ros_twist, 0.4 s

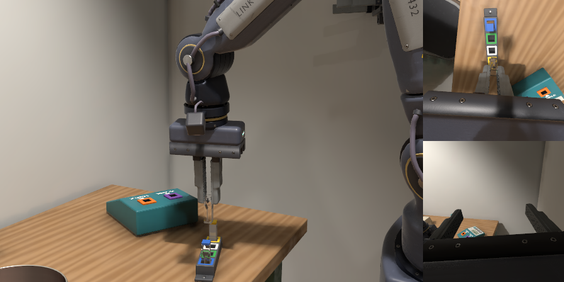R 370 -175 424, 90 43 -7, 43 -90 -5, 110. L 410 249 106, 4 -10 -99, 93 36 0, 12. Camera -22 853 350, 57 -80 -20, -82 -58 0

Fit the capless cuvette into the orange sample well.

right_twist: {linear: {x: 0.001, y: 0.000, z: 0.000}, angular: {x: 0.00, y: 0.00, z: 0.00}}
right_gripper: {position: 0.110}
left_twist: {linear: {x: 0.050, y: -0.012, z: 0.032}, angular: {x: 0.00, y: 0.00, z: -0.70}}
left_gripper: {position: 0.000}
